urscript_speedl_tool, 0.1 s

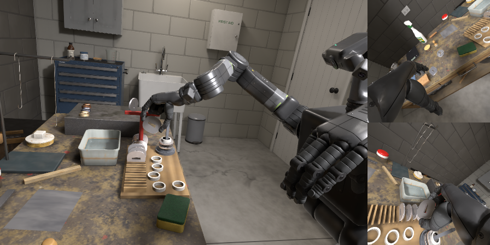R -72 255 723, -31 95 10, -89 -32 32, 36, tips 16 12 124, 15 81 125, 6 45 62, -10 43 55, -22 42 51. L 232 173 301, 0 100 0, 99 0 16, 96, tips 15 12 123, 21 -106 124, 4 -106 125, -13 -107 122, -28 -104 102. Base. Camera 411, 4 32 95, 99 -12 0

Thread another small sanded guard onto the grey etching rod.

speedl(in_tool([-0.077, 0.022, -0.093, -0.23, 0.62, 0.81]), a=5) # right
rq_move(199) # right
set_thumb([0.000, 0.000, 0.000]) # right
set_index([0.000, 0.000, 0.000]) # right
set_middle([0.000, 0.000, 0.000]) # right
set_ring([0.000, 0.000, 0.000]) # right
set_little([0.000, 0.000, 0.000]) # right
speedl(in_tool([0.000, 0.000, 0.000, 0.00, 0.00, 0.00]), a=5) # left
rq_move(0) # left
set_thumb([0.000, 0.000, 0.000]) # left
set_index([0.000, 0.000, 0.000]) # left
set_middle([0.000, 0.000, 0.000]) # left
set_ring([0.000, 0.000, 0.000]) # left
set_little([0.000, 0.000, 0.000]) # left
set_base([0.000, 0.000, 0.00])
